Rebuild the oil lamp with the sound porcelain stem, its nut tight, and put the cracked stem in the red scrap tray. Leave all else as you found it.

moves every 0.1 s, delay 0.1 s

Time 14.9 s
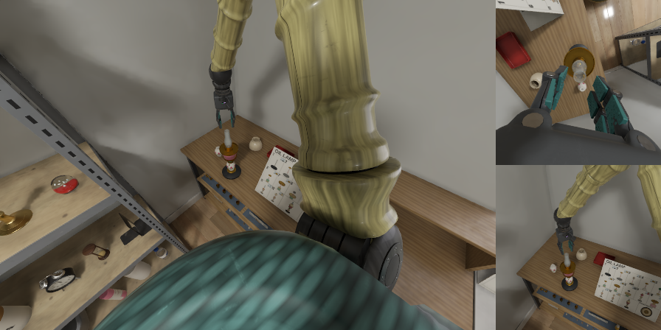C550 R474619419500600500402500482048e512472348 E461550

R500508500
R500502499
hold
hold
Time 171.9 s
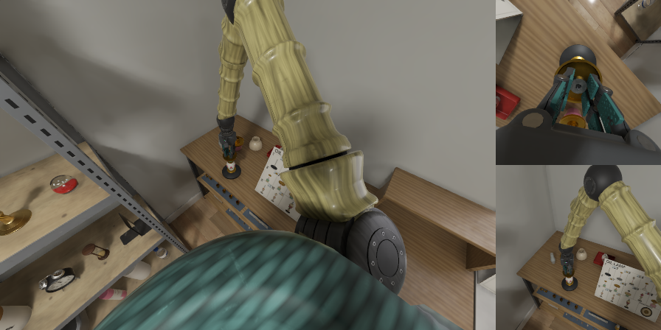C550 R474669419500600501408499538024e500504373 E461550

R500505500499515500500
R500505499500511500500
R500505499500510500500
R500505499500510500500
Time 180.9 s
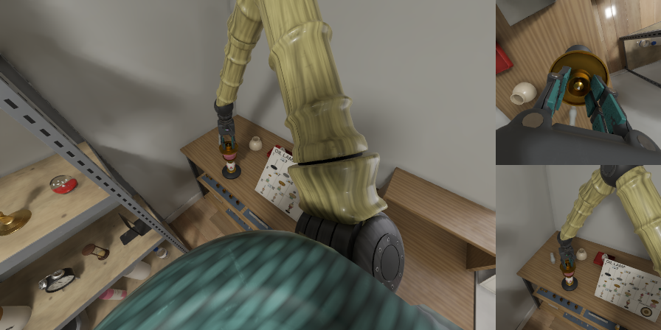C550 R474653419500600500402500482038e513493369 E461550

R500501499
hold
hold
R500500499500500500518
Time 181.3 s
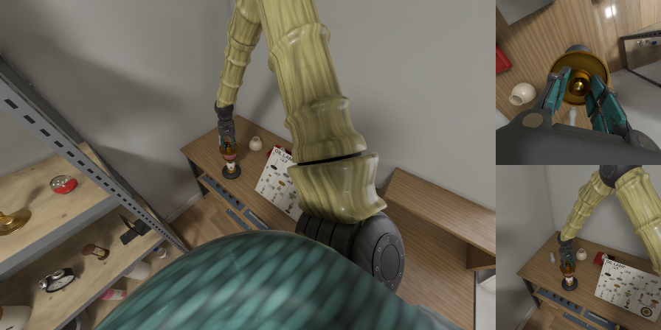C550 R474654419500600500402500482038e513494369 E461550

hold
hold
R499500500
hold
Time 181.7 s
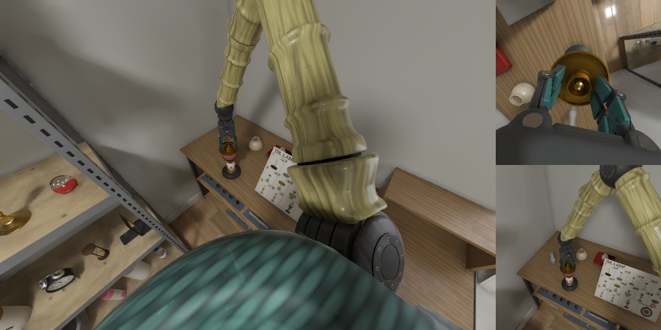C550 R474654419500600500402500482056e513494369 E461550

hold
hold
R499490502
R497480506
R493476517
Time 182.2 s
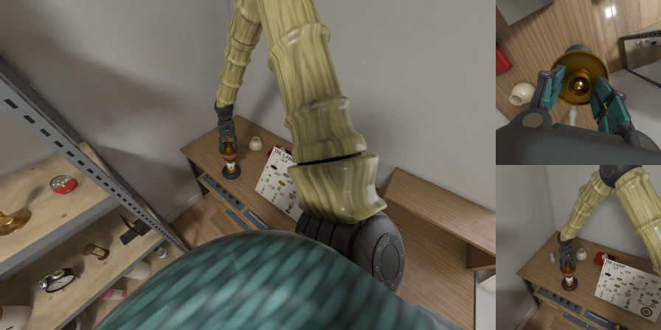C550 R474651420500600500402500482056e514491368 E461550

R489481529500500500492
R484491541e503516513
R482501548
R482509549
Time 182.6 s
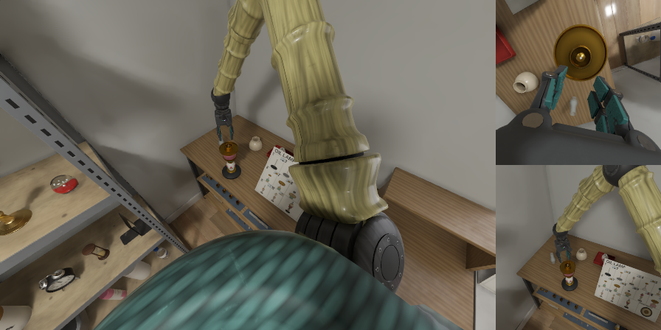C550 R468645434500600500402500482048e515497373 E461550

R481514547
R481518546
R482521546
R483525545
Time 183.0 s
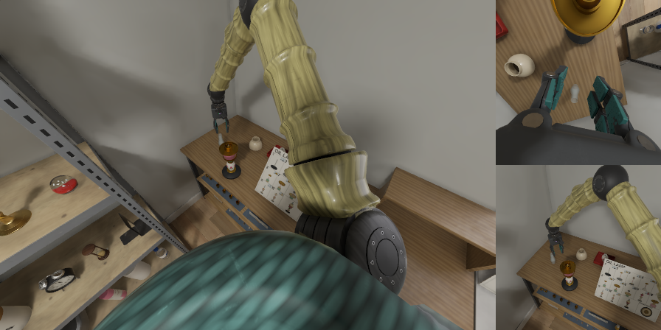C550 R460651455500600499402500482048e509516382 E461550

R484528543
R484531541
R485533537
R488536529
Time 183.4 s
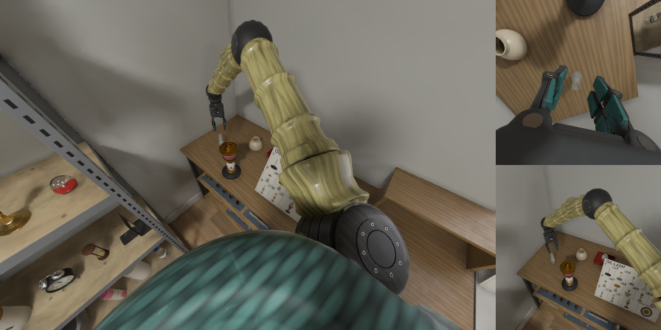C550 R453663473500600499402500482048e502541388 E461550

R492535520
R496528510
R498518502
R499508498
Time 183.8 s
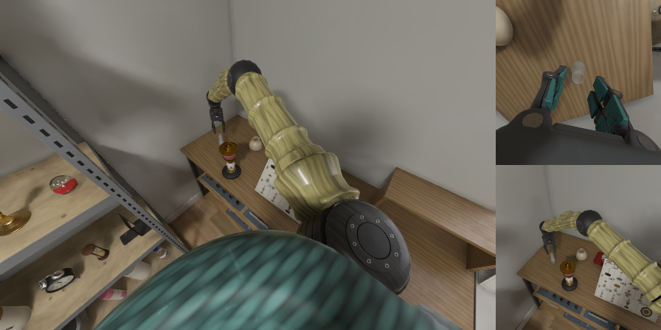C550 R450677480500600499402500482048e498557390 E461550

hold
hold
hold
R500509501
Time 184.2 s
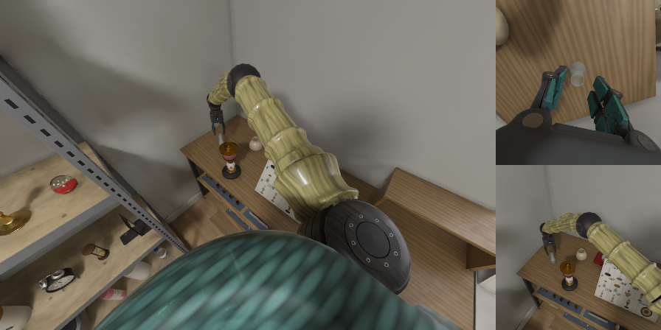C550 R450678480500600500402500482048e498557390 E461550

R501517501
R501522500
R500519500
R500514499
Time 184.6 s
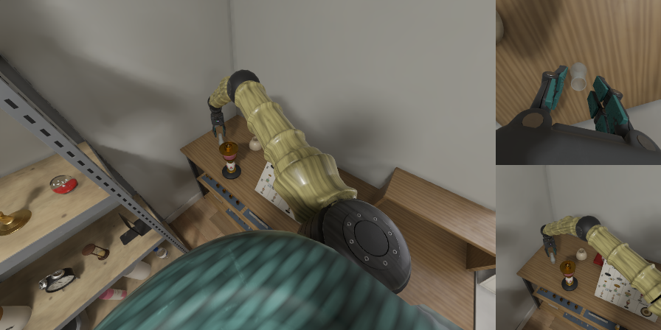C550 R450685481500600500402500482048e498565390 E461550

R500509499
R500505499501500500500
R500503499
hold
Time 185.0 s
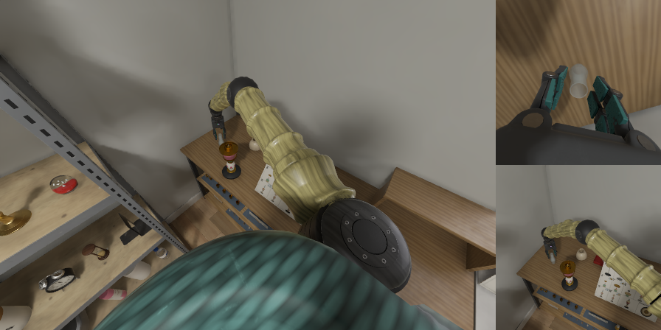C550 R450689481500600500402500482048e497567390 E461550

R500500500
R500500500500500500473
hold
hold
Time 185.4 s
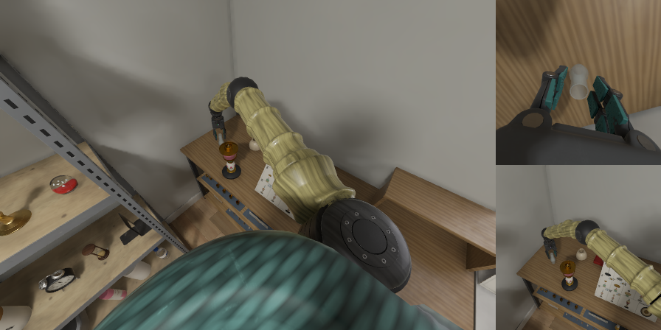C550 R450690481500600500402500482036e497567390 E461550

hold
hold
R500499499500500500493
hold
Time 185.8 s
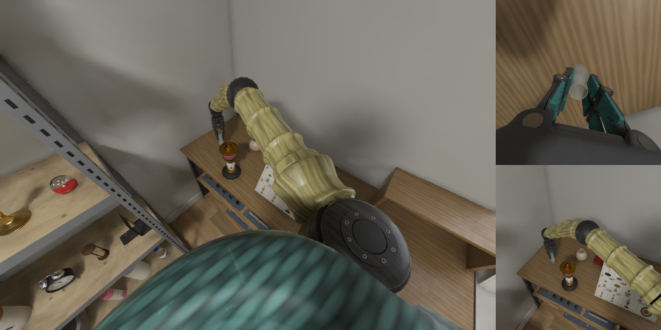C550 R450690481500600500402500482026e497567390 E461550

R499499499500500500504
hold
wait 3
R500489500
R500477499
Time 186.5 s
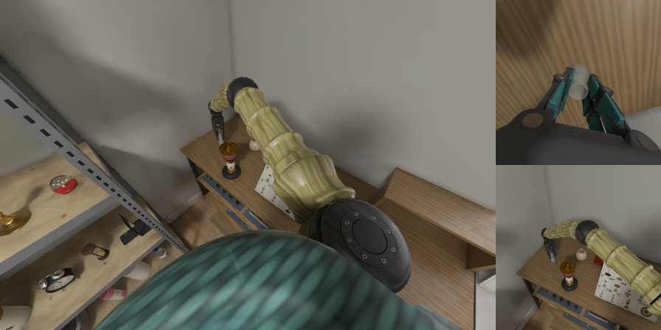C550 R450689480500600500402500482026e497566390 E461550

R501463496e509465501
R502454492
R504449488
R506451483
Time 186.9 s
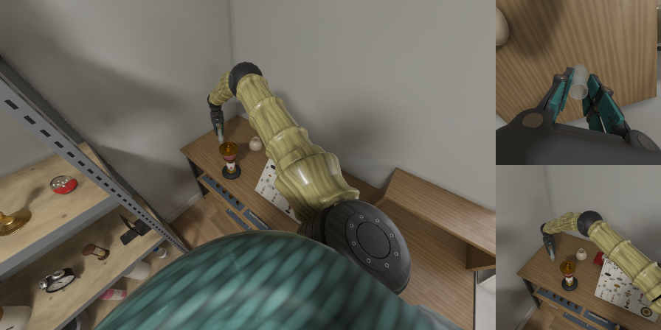C550 R451673479500600501402500482026e501547390 E461550

R507453478
R509455475
R510456471
R512459468
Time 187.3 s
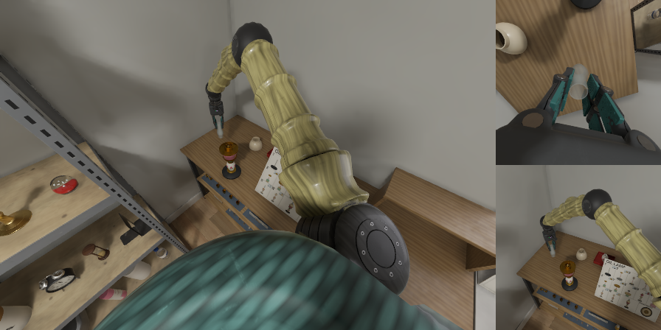C550 R455651467500600501402500482026e507523384 E461550

R512462465
R513465463
R514467462
R515469460e519459477
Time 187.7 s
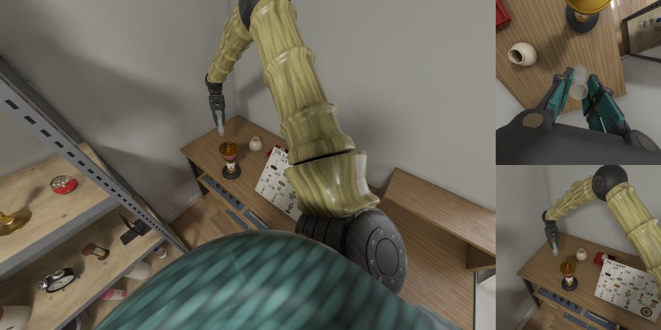C550 R460638454500600501402500482026e513501375 E461550

R515472458
R516475457
R516478455
R516482454
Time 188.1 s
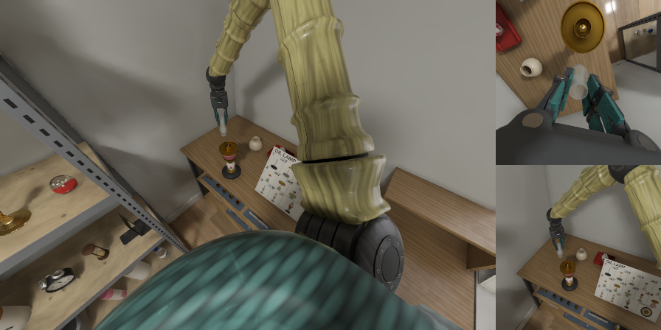C550 R467626436499600501402500482026e521484364 E461550

R516489458
R513496465
R508506478
R503513491
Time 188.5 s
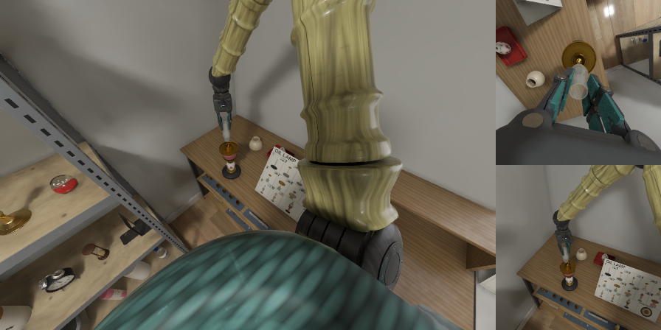C550 R474622420500600501402500482026e523476356 E461550

R501513497
R500509499
hold
R500500499
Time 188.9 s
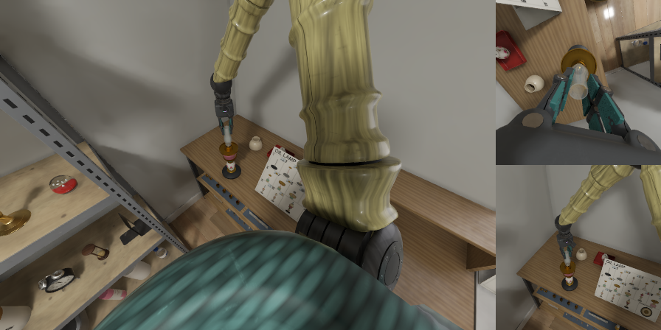C550 R474627418500600500402500482026e522477357 E461550

hold
hold
hold
hold
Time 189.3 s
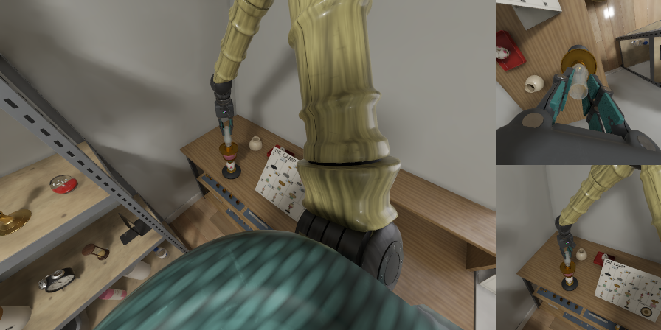C550 R474627419500600500402500482026e522477357 E461550

R499501500
R498503501
R498504501
R499504501
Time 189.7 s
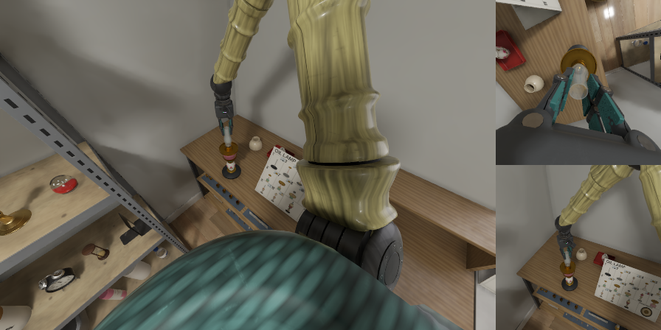C550 R474628419500600500402500482026e522478358 E461550

R499503500
hold
R500501499
R500499499
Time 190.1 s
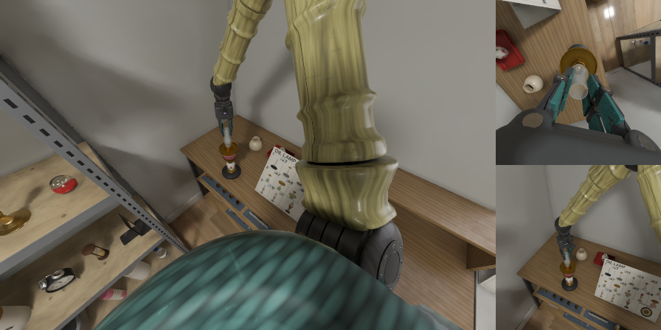C550 R474629419500600500402500482026e521479359 E461550

hold
hold
R500500500
hold
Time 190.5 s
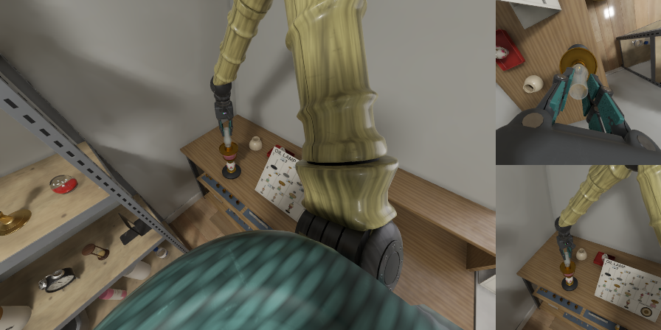C550 R474629419500600500402500482026e521479359 E461550

hold
hold
R500501499
hold
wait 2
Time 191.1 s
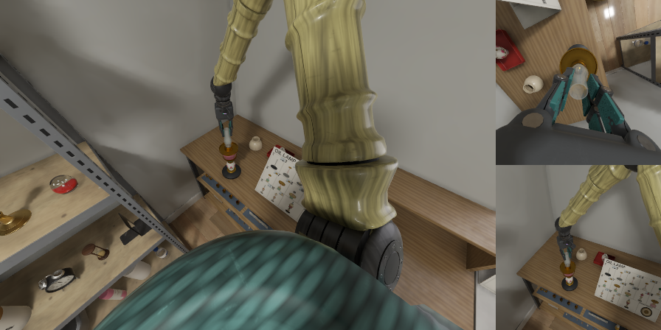C550 R474630419500600500402500482026e521479359 E461550

R499500500
R499501500
R499502500
R500503500
R500505499500500501500
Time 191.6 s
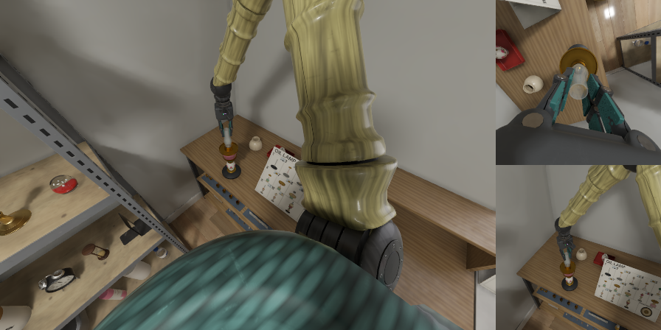C550 R474630419500600500402501482026e520480359 E461550

R500504499
R499502499
R499501500
hold
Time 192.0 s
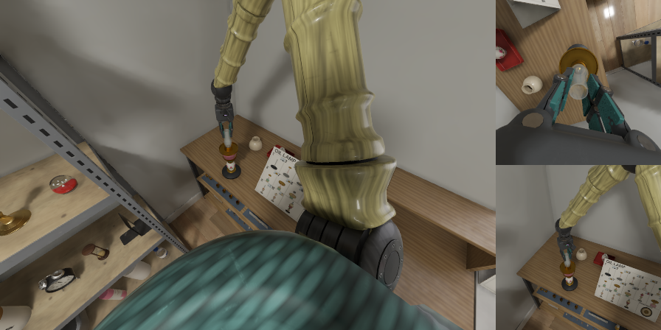C550 R474632419500600500402500482026e520480360 E461550

hold
R500500499500500500522
hold
hold
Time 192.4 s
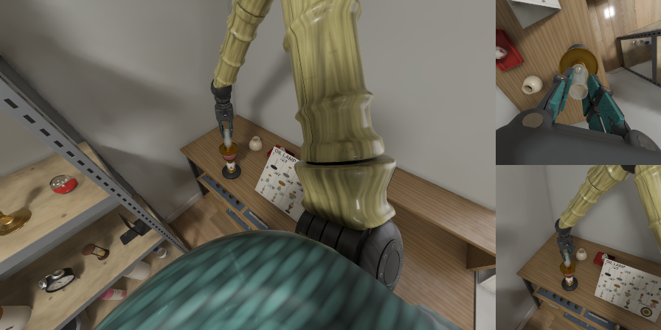C550 R474632419500600500402501482034e520480360 E461550

R499500500
R500496500
R500487500
R500476500
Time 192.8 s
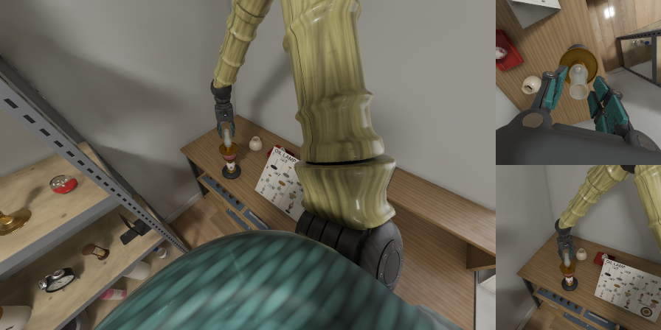C550 R474631419500600500402500482048e521479359 E461550

R502465502
R505465507
R511476516
R517493525
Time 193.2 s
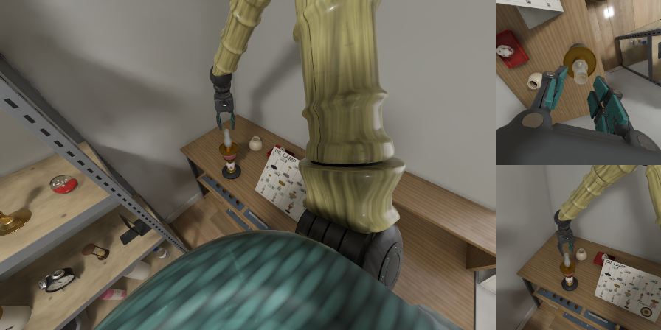C550 R476617423500600501402500482048e527474355 E461550

R522510534
R525521537500500500528e517525527
R524527537e515529529
R523530535
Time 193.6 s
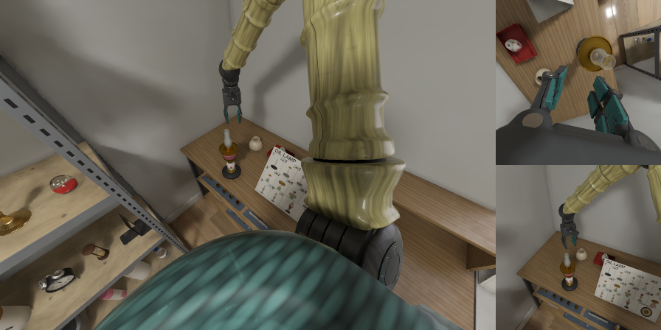C550 R485622436500600500402500482060e533483365 E461550

R522533533
R521535531
R521536530
R520536530
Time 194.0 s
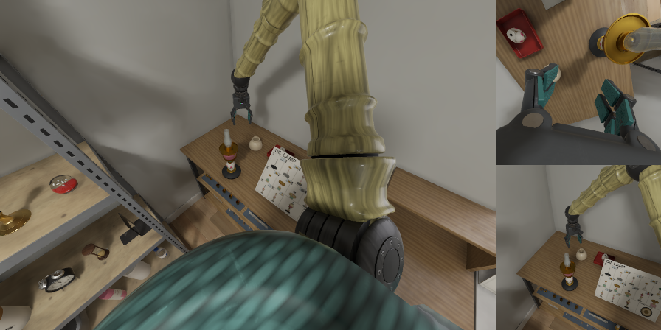C550 R494637451500600500402500482076e536498376 E461550

R520537530
R519538529
R519539528
R518540527
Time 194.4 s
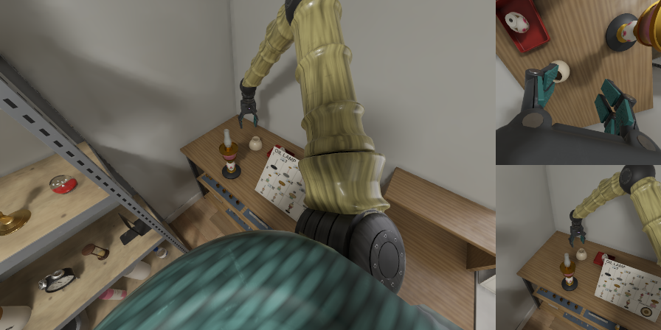C550 R503653464500600500402500482076e539514386 E461550

R517541526
R517542525
R516542524e505546515
R514542521e504546513
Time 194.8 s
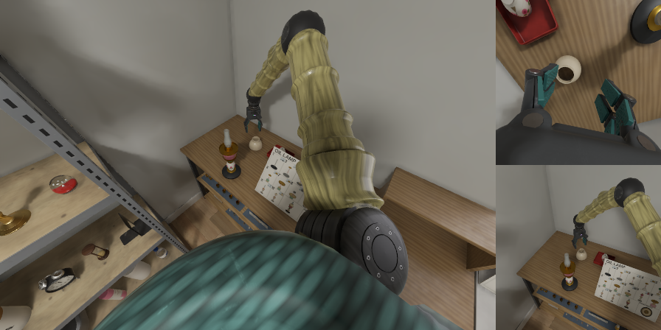C550 R510671476500600499402500482076e540534393 E461550

R510539515e500542511
R506534509e499534507
R502523504e499522504
R499513500e500512502
